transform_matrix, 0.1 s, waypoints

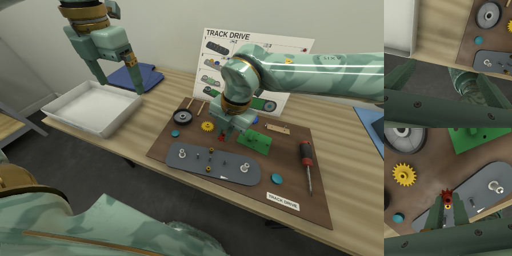R 438 20 92, 0 1 -100, -34 -94 -1, 17. L 387 310 237, 0 0 -100, 0 -100 0, 110. Base. Camera 176 28 425, 59 23 -78, 36 -93 0
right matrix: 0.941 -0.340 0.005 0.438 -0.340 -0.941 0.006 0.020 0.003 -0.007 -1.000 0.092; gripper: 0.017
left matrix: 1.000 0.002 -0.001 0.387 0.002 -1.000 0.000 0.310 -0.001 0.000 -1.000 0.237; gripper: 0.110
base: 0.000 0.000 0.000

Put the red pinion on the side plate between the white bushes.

right matrix: 0.942 -0.336 0.000 0.377 -0.336 -0.942 0.003 0.037 -0.002 -0.003 -1.000 0.088; gripper: 0.000
left matrix: 1.000 0.001 -0.001 0.388 0.001 -1.000 0.000 0.310 -0.001 0.000 -1.000 0.236
